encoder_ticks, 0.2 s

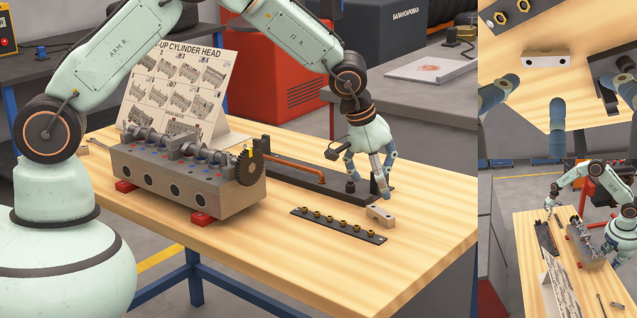R joints 51 37 90 24 30 -92, 395 -483 92, 27 -20 -94, 89 42 17, 69, tips 0 -58 147, 55 32 146, 6 -3 134. Torso joints 244. Base. Camera -793 -885 655, 78 50 -38, 51 -86 -6
2630,2469,3071,2320,2385,998,69,0,-58,147,55,32,146,6,-3,134,244,0,0,2048

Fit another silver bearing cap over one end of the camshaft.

2644,2502,3047,2351,2382,928,69,0,-58,147,54,32,146,6,-3,134,244,0,0,2048
